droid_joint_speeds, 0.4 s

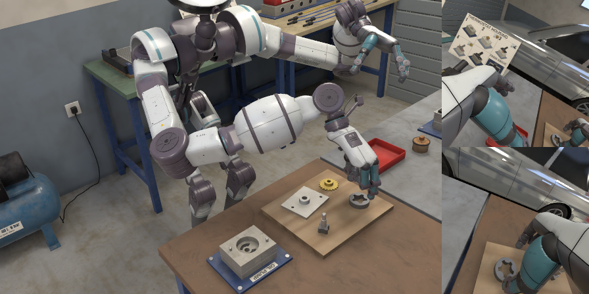R joints 111 20 -67 90 -140 92 -108, 882 41 82, 2 8 -100, 98 -21 1, 44, tips 22 14 153, 22 102 155, 8 54 93. L joints 69 59 -2 132 57 -87 101, 686 308 272, 46 -65 -61, -76 -64 12, 119, tips 21 13 152, 30 -130 154, 6 -130 154. Torso joints 284. Camera 1495 -694 810, -75 39 -53, 52 85 -11

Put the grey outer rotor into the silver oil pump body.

[0.00, 0.00, 0.00, 0.00, 0.00, -0.01, 0.00, 0.63, 0.000, 0.000, 0.000, 0.000, 0.000, 0.000, 0.000, 0.000, 0.000, 0.00, 0.00, 0.00, 0.00, 0.00, 0.00, 0.00, 0.00, 0.000, 0.000, 0.000, 0.000, 0.000, 0.000, 0.000, 0.000, 0.000, 0.000]
